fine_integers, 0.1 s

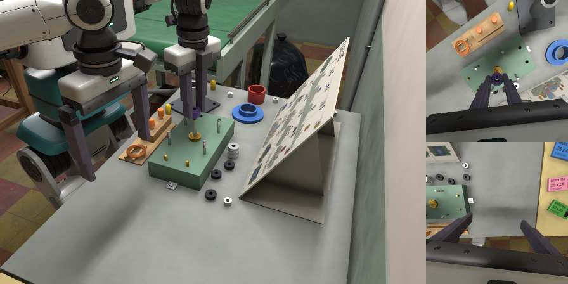R 439 -242 187, 0 0 -100, 0 -100 0, 128. L 427 16 139, 0 0 -100, 20 98 0, 31. Base. Camera 836 -555 577, -42 68 -61, 84 54 2
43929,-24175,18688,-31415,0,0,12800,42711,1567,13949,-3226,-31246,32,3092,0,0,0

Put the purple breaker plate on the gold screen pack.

43926,-24172,18692,-31415,-1,-1,12800,42708,1569,13189,-3223,-31248,52,0,-6,0,0
